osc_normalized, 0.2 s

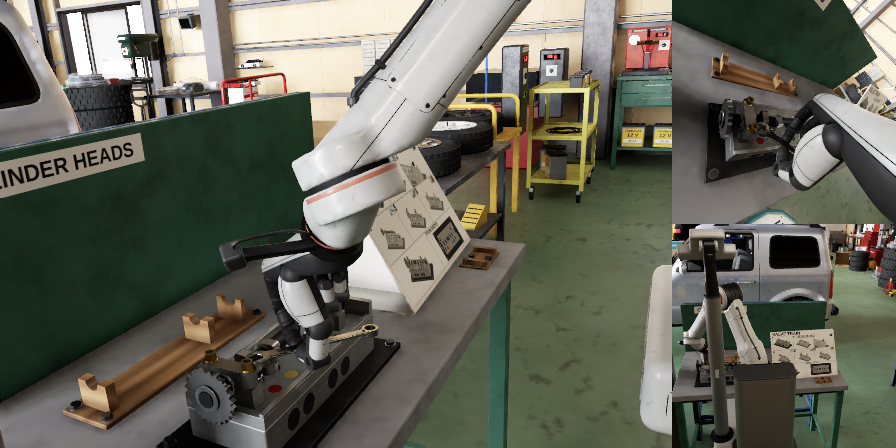R 553 230 109, 0 -6 -100, 80 -60 4, 0, tips 25 52 153, 26 81 156, 9 64 89, -14 61 79, -31 59 72. Base. Camera 189 764 476, 48 -83 -29, -87 -48 -6

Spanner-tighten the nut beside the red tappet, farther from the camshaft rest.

[-0.039, 0.031, -0.004, 0.003, -0.004, -0.198, 0.99, 0.000, 0.000, 0.000, 0.000, 0.000, 0.000, 0.000, 0.000, 0.000, 0.000, 0.000, 0.000, 0.000, 0.000, 0.000, 0.000, 0.000, 0.000]
